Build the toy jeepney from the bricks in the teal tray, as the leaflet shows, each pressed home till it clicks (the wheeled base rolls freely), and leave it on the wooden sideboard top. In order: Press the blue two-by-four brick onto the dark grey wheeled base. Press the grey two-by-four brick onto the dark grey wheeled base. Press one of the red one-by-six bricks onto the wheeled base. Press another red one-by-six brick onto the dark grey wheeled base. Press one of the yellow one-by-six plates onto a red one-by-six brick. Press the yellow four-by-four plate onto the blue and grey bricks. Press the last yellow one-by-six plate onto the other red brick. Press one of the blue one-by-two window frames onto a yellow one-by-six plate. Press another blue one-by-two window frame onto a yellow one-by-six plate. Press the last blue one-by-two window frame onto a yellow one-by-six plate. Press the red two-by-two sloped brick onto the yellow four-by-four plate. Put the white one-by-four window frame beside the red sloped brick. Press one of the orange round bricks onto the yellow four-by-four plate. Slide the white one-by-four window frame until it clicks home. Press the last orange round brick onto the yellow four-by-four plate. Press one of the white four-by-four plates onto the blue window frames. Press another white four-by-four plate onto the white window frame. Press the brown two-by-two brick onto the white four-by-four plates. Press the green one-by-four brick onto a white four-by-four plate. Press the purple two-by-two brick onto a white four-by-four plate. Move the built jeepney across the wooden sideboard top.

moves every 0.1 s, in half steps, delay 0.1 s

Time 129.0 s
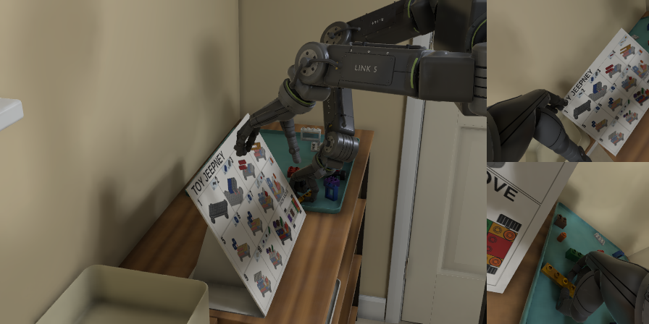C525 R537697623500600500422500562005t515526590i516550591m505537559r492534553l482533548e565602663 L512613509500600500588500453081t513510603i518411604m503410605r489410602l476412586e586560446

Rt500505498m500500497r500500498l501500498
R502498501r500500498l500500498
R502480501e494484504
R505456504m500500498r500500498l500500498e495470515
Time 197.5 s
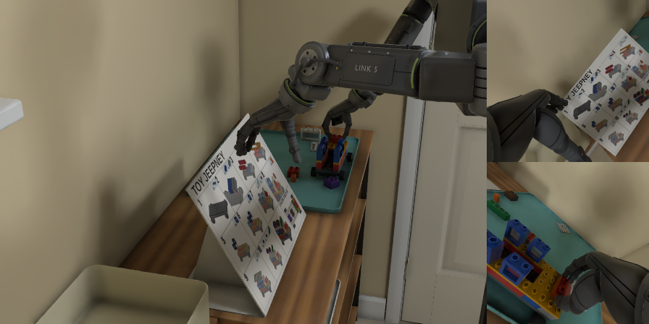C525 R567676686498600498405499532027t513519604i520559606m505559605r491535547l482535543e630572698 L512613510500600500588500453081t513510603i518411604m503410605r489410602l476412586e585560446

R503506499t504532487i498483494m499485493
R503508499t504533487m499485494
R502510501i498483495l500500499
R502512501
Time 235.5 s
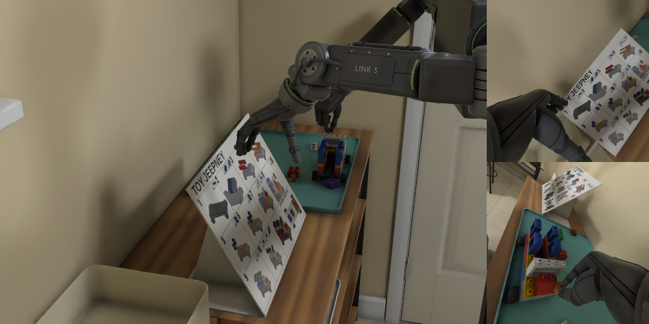C525 R561672687500600500420500440000t513532604i514547606m505536562r492533556l482533550e628574698 L512613510500600500588500453081t513510603i518411604m503410605r489410602l476412586e586561446

R502512501
R503510499
Ri500503501
Ri499504501
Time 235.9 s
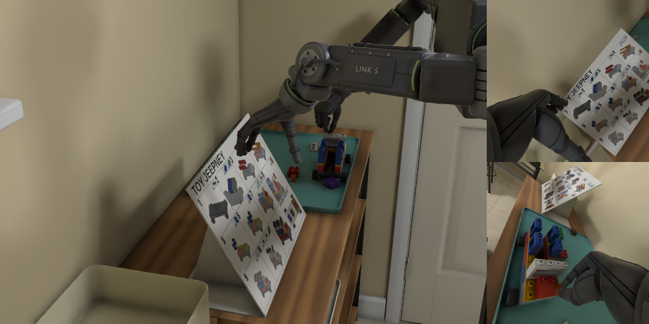C525 R560673687499600500420500440000t513532604i514545604m505537563r491533556l482533550e627575698 L512613509500600500588500453081t513510603i518411604m503410605r489410602l476412586e586561446

R504506500
R504502500i499505502
R504496500
R504492502i499505502
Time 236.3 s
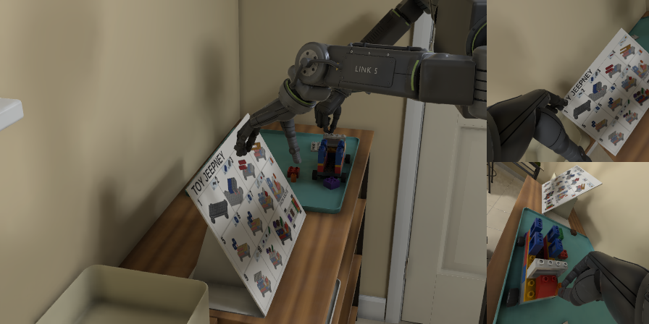C525 R561673687499600500420500440000t513532604i514546605m505537563r491533556l482533550e627575698 L512613509500600500588500453081t513510603i518411604m503410605r489410602l476412586e585561446

R502484501
R502482501i500501500
Ri501498499
hold
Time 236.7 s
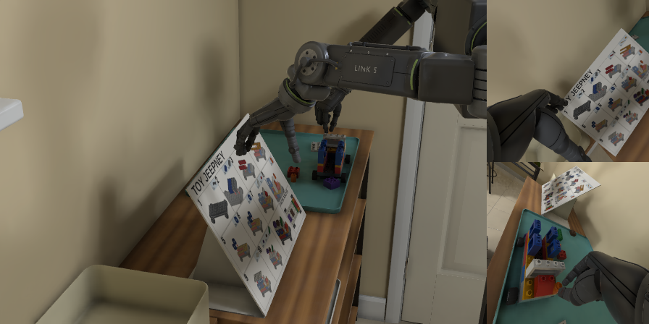C525 R561671687500600500420500440000t513532604i513550606m505537563r491533556l482533550e629574698 L512613510500600500588500453081t513510603i518411604m503410605r489410602l476412586e586561446

Ri500498499
hold
hold
R499506497
R499514497498502499500
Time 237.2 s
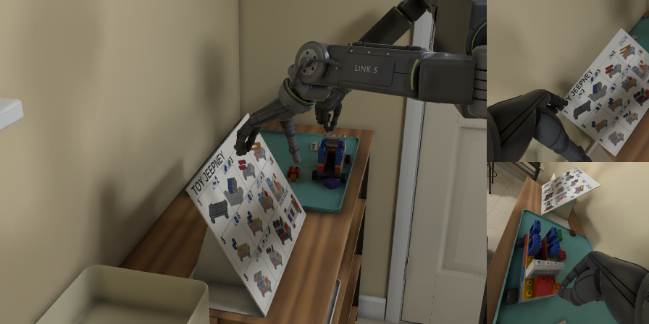C525 R561671687500600500420500440000t513532604i514547605m505537563r491533556l482533550e629574698 L512613510500600500588500453081t513510603i518411604m503410605r489410602l476412586e586561446

R499516497
R501516498
R501512498
R503512499i500501501
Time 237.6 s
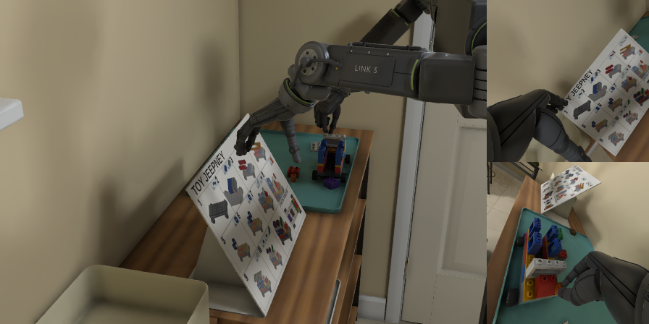C525 R560673687500600499419500441000t513532604i514545604m505537563r491533556l482533550e627575698 L512613510500600500588500453081t513510603i518411604m503410605r489410602l476412586e586561446

R504512500
Ri499504502
R506510501i499505502
R505506503i499506502
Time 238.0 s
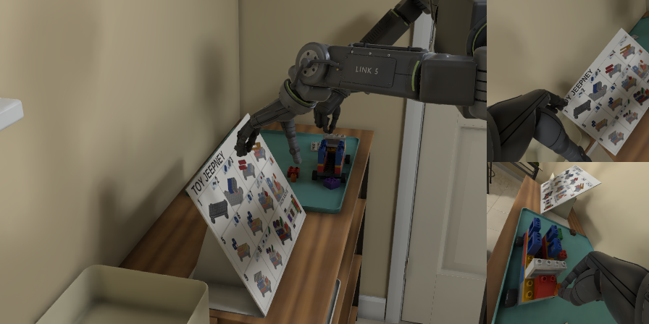C525 R560673686500600499419499441000t513531604i514543605m505537563r491533556l482533550e626575698 L512613509500600500588500453081t513510603i518411604m503410605r489410602l476412586e586561446

R505500503i499507502
R504496502
R503488499i499506501
R503482499
